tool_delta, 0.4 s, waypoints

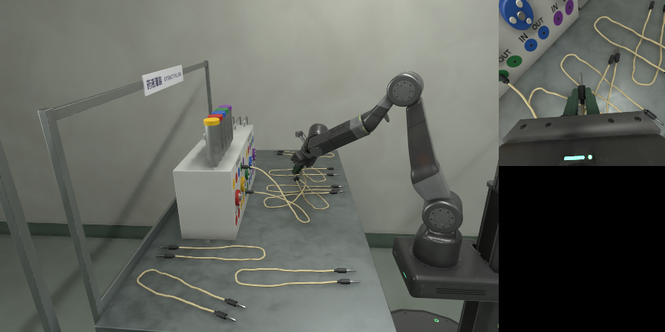R 181 567 1406, -32 83 45, 81 -1 59, 13. Base. Camera 686, -2 36 93, 100 5 0

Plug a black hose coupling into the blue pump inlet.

R522484521526503462488 B500499500
